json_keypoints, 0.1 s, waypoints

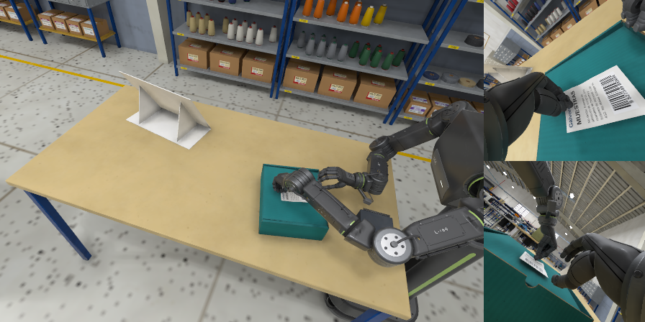R 481 74 135, 80 18 -57, 56 12 82, 36, tips 13 15 104, 17 63 105, 4 63 105, -11 63 102, -23 65 92. L 617 134 101, 1 0 -100, -52 85 -1, 0, tips 11 -42 102, 18 -37 103, 2 -39 103, -10 -42 102, -23 -44 92. Base. Camera 634 799 906, 16 -68 -72, -95 -30 7
{"right": {"points": [385.4, 52.9, 204.0, 465.8, 70.7, 112.4, 497.0, 77.6, 158.1], "thumb": [12.6, 14.6, 104.1], "index": [17.4, 62.8, 105.2], "middle": [3.9, 63.2, 105.5], "ring": [-10.7, 63.5, 102.1], "little": [-23.3, 65.1, 91.9]}, "left": {"points": [616.0, 134.8, 221.3, 611.5, 142.9, 101.3, 621.8, 125.8, 101.4], "thumb": [10.8, -42.1, 101.6], "index": [17.6, -37.1, 103.5], "middle": [2.4, -39.0, 103.0], "ring": [-10.4, -42.3, 102.3], "little": [-23.0, -43.6, 92.1]}, "base": [0.0, 0.0, 0.000]}

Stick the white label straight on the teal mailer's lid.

{"right": {"points": [380.7, 15.8, 207.0, 456.4, 34.3, 111.6, 489.4, 42.2, 155.5], "thumb": [12.6, 15.1, 104.1], "index": [17.4, 62.9, 105.2], "middle": [3.9, 63.4, 105.5], "ring": [-10.4, 62.7, 101.9], "little": [-23.1, 64.8, 91.9]}, "left": {"points": [616.8, 135.6, 213.8, 611.2, 144.4, 93.8, 622.0, 126.6, 93.8], "thumb": [14.8, -57.6, 93.1], "index": [16.6, -29.0, 100.0], "middle": [3.9, -35.5, 102.0], "ring": [-10.4, -42.9, 102.3], "little": [-23.1, -44.3, 92.1]}}
